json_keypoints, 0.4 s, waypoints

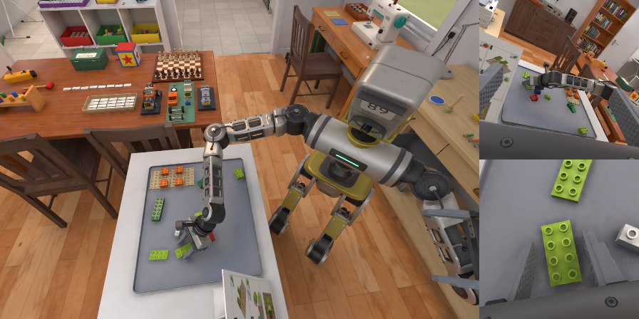R 598 -308 23, 59 -24 -77, -38 -92 0, 47. L 329 213 431, 49 -87 -7, -81 -49 32, 110. Base. Camera 676 -11 869, -49 -36 -79, -61 79 2
{"right": {"points": [526.4, -279.2, 115.5, 610.4, -277.4, 23.5, 584.7, -339.6, 23.4]}, "left": {"points": [269.4, 316.8, 439.3, 276.0, 181.1, 451.4, 381.6, 244.7, 410.3]}, "base": [0.0, 0.0, 0.000]}

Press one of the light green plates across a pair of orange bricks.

{"right": {"points": [526.1, -279.2, 112.9, 602.6, -295.9, 21.0, 592.2, -321.1, 20.9]}, "base": [-0.1, 0.0, 0.000]}
